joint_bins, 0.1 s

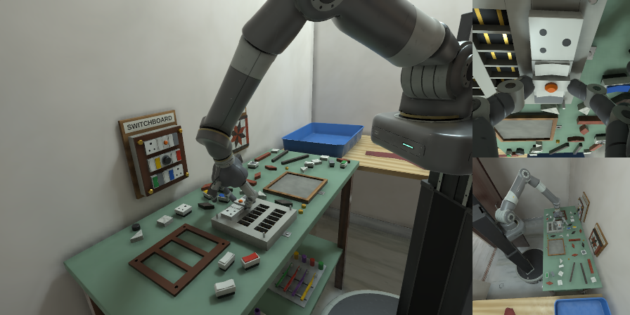R joints -26 60 -39 102 10 46 8, 548 -128 884, -19 -32 -93, 79 -61 5, 39, tips 0 -32 175, 30 96 176, 0 30 177, -30 101 174. Torso joints 870. Base. Camera 532 602 1291, 2 -94 -33, -100 0 -8

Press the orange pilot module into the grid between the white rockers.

128 129 128 127 128 128 128 40 128 128 128 128 128 128 128 128 128 128 128 128 128 128 128 128
